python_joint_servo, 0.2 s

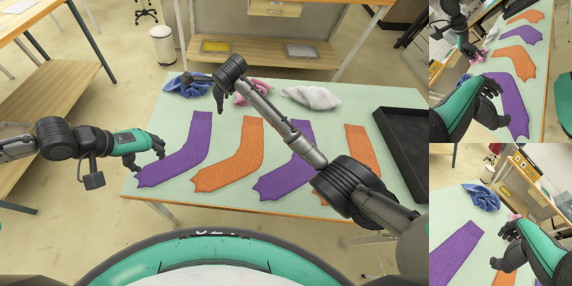R joints 39 11 -44 93 8 -84 42, 540 -17 927, -1 -1 -100, 100 4 -1, 52, tips 15 13 124, 21 80 125, 4 80 126, -12 81 122, -27 83 109. L joints 41 86 -67 137 65 -36 2, 321 184 917, 0 0 -100, -61 79 0, 52, tips 15 -13 124, 21 -80 125, 4 -80 125, -12 -81 122, -27 -83 109. Torso joints 327. Base. Head 0 54. Camera 93 0 1370, 54 0 -84, 0 -100 0
right.servo_j([0.682, 0.189, -0.766, 1.619, 0.144, -1.472, 0.725])
right.gripper.move(0.052)
right.move_thumb(0.015, 0.013, 0.124)
right.move_index(0.021, 0.080, 0.125)
right.move_middle(0.004, 0.080, 0.126)
right.move_ring(-0.012, 0.081, 0.122)
right.move_little(-0.027, 0.083, 0.109)
left.servo_j([0.714, 1.498, -1.170, 2.384, 1.129, -0.629, 0.033])
left.gripper.move(0.052)
left.move_thumb(0.015, -0.013, 0.124)
left.move_index(0.021, -0.080, 0.125)
left.move_middle(0.004, -0.080, 0.125)
left.move_ring(-0.012, -0.081, 0.122)
left.move_little(-0.027, -0.083, 0.109)
torso.move(0.327)
base.move(0.000, 0.000, 0.000)
head.move(0.000, 0.949)

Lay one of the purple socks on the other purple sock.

right.servo_j([0.766, 0.110, -0.852, 1.428, 0.143, -1.375, 0.793])
right.move_thumb(0.015, 0.014, 0.124)
right.move_middle(0.004, 0.080, 0.125)
right.move_little(-0.027, 0.082, 0.109)
left.servo_j([0.688, 1.497, -1.203, 2.294, 1.273, -0.562, -0.221])
torso.move(0.328)
